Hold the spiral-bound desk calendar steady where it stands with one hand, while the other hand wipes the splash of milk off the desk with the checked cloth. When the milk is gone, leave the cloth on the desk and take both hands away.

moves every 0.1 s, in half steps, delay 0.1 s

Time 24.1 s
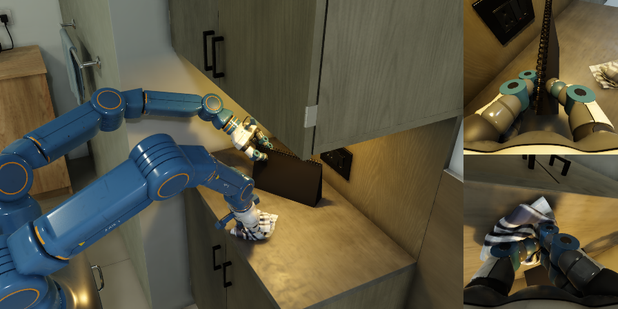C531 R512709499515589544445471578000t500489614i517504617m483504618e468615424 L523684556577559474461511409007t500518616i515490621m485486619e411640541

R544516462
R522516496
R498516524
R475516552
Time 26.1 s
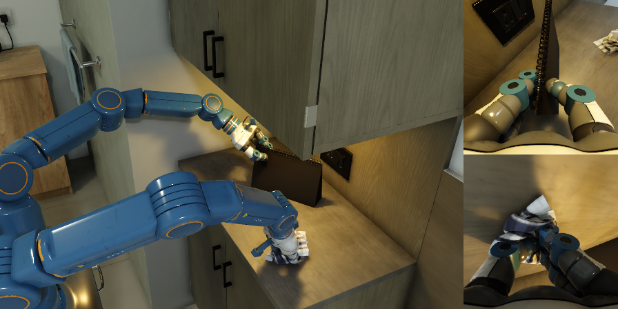C531 R536709473515589544445471578000t500490614i518503617m483504618e477623405 L523684556577559474461511409007t500518616i515490621m485486619e411640541

R551512449
R537512463
R525512476
R514512486
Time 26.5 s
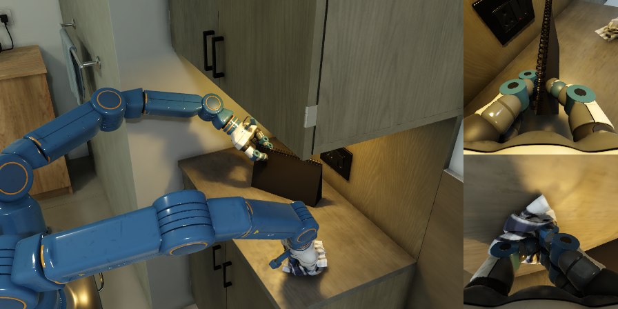C531 R543709466515589544445471578000t500490614i518503617m483504618e478628402 L523684556577559474461511409007t500518616i515490621m485486619e411640541

hold
hold
hold
R502510495t500504498i498494496m502496498 L500506500t500498500i499500500m500503499
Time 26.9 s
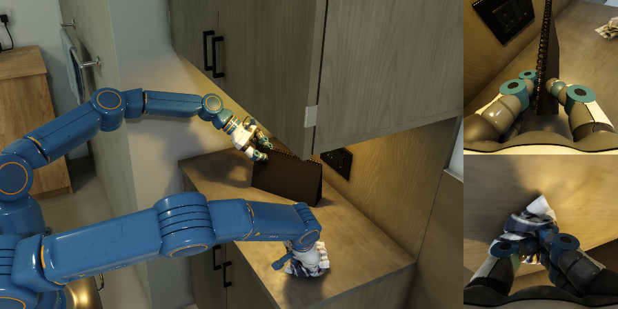C531 R544709465515589544445471578000t500490614i518503617m483504618e479628402 L523684556577559474461511409007t500518616i515490621m485486619e411640541

R502508495t500488503i498511503m502513504 Lt500501500i500499500m500501500
Rt500472503i498531503m502531502 L498506501i500498500m500499499
R503506497t500465502i498541500m502538500 L498504501t500502500i500495499m500498499
Rt500465500i498539496m501531498 L499502503t500502500i500496498m499497499
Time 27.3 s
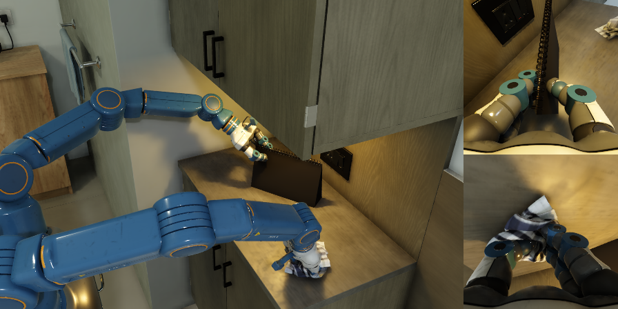C531 R544708465515589543444471578024t500477614i516522620m485524621e478627402 L523684556577559474461511409010t500519617i516489621m486484619e411639541

R503506497t500467499i499525496m500518497 L499500503t500503500i500498496m499497499
R502508493497500499500t500470498i500512498m500512498 L496496501t500508499i500487499m499492499
R502506493t500474498 L493494503t500513499i500483500m500487499
R499500492495500498500t500478497m500505499 L482488504t500516499i500482500m500484499
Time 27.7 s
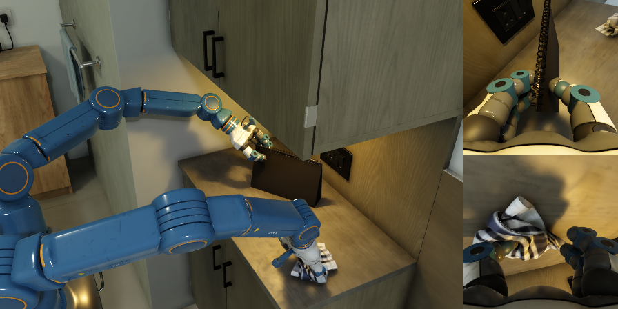C531 R544707466517589542444473578070t500452614i515545617m485543618e478626402 L521684557577559475461511409024t500526616i516481618m485478618e409638542

R498492490492500496500t500483498 L474482505t500517499i500482499m500482499
R495480491491500493500t500490499 L462474508t500518500i500479499m500481500
R490468491489500489500t500500502 L452470507500498500500t500512500
R481458484486500486500t500512504 L437466502500492500500t500506500
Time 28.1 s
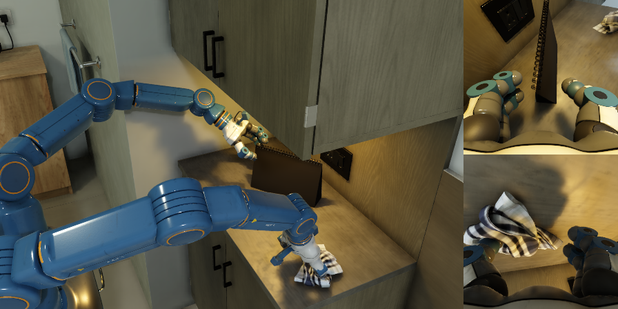C531 R543702463523591535442484580085t500438613i515546617m485545617e475619404 L512678559577559476463511408065t500546616i516458618m485458618e400631546

R473456474484502485500t500515503 L425468494500484500500
R465456464484502485500t500513502 L416474482500478500500
R459460460484500487500 L411482473498476501500
R457466454490500491500 L410490465498478501500
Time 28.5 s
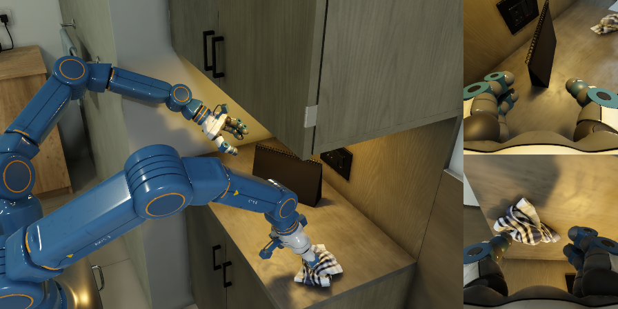C531 R536694457532591525442498581072t500451616i515546617m485545617e466603404 L496673555580559487477511403069t500547616i516455617m485455618e382614547

R457472454 L413494462500480500500
R458478456497500499500 L421496461500484500500
R463482463 L434500465498488501500
R474486476 L455502476498492501500
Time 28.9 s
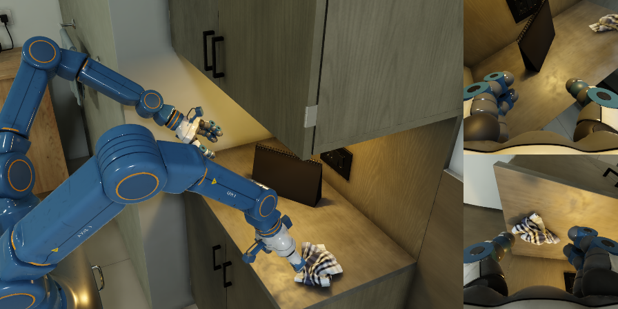C531 R527689448534591523442501581070t500453616i515546617m485545617e458593398 L479672548581558498490511401069t500547616i516455617m485455618e369601541

R486494484 L473502485501496502500
R495498491 L488502492
L497500499500500500500
hold
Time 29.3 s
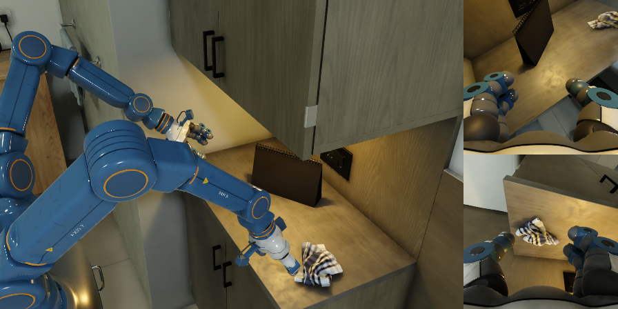C531 R525688445534591523442501581070t500453616i515546617m485545617e457591397 L475673546581559500492511401069t500547616i516455617m485455618e367599540

hold
L499498498
hold
hold
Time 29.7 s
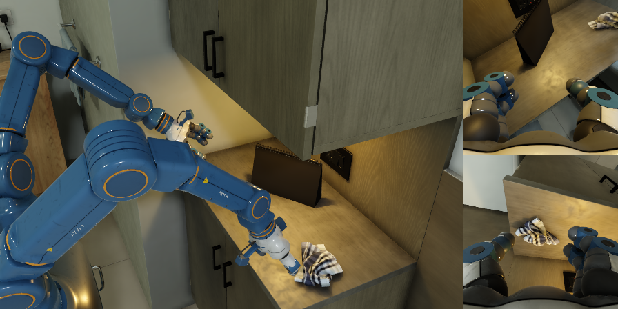C531 R525688445534591523442501581070t500453616i515546617m485545617e457591397 L475672546581559500491511401069t500547616i516455617m485455618e366599540

hold
hold
hold
hold
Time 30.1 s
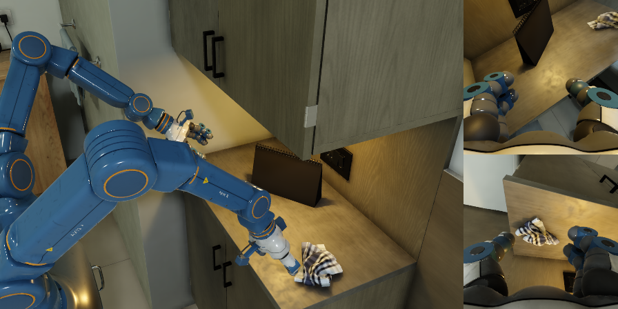C531 R525688445534591523442501581070t500453616i515546617m485545617e457591397 L475672546581559500491511401069t500547616i516455617m485455618e366599540

hold
hold
hold
hold
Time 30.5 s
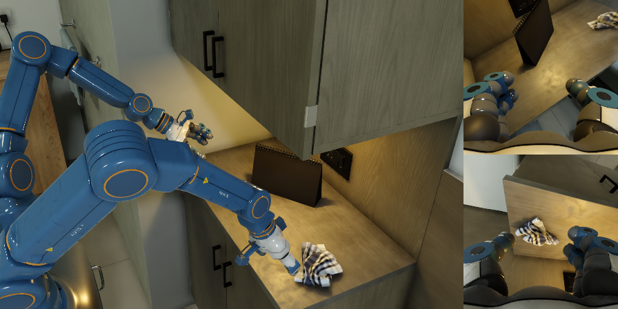C531 R525688445534591523442501581070t500453616i515546617m485545617e457591397 L475672546581559500491511401069t500547616i516455617m485455618e366599540

hold
hold
hold
hold
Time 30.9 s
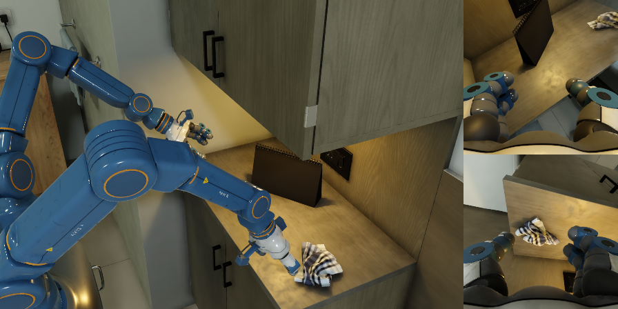C531 R525688445534591523442501581070t500453616i515546617m485545617e457591397 L475672546581559500491511401069t500547616i516455617m485455618e366599540

done
